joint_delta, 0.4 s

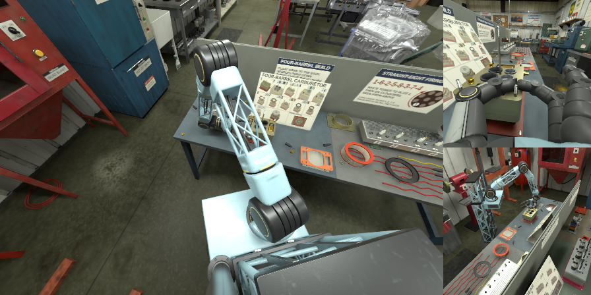R joints -14 55 0 107 -54 100 -104, 546 -107 939, -41 -91 -1, -91 41 0, 0, tips 0 -15 158, 30 98 175, 0 8 160, -30 107 171. Torso joints 476. Base. Camera 9 188 1614, 54 -12 -83, -22 -98 0

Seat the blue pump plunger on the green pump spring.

R500501500500500501499522t500488501i500516490m500511500r500510493 B500500500
